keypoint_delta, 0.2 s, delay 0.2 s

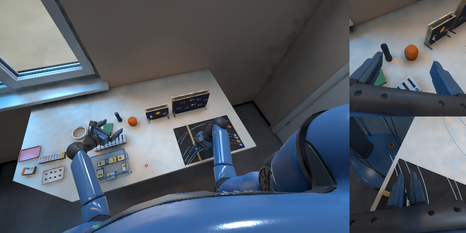R 104 835 303, -53 77 -36, -71 -18 68, 12. L -338 725 404, 30 51 80, 88 17 -44, 94. Base. Head -16 57. Camera 893, 0 84 54, 100 0 0

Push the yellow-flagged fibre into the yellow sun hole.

R474512489525497478528505469 L500500500 B500500500 E501500
